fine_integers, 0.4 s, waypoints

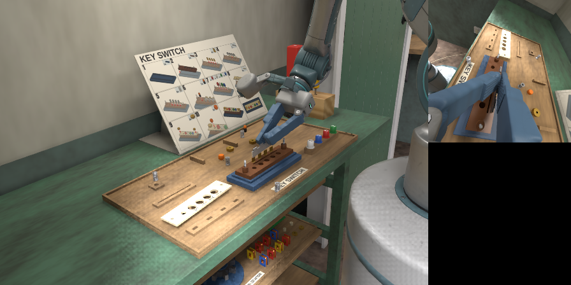R 467 64 84, -26 75 -61, 92 38 7, 1. Camera -243 485 442, 85 -35 -40, -41 -91 -6
46656,6431,8385,-12583,-19532,-7046,107

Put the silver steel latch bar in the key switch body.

46648,6276,7815,-12590,-19574,-7012,0
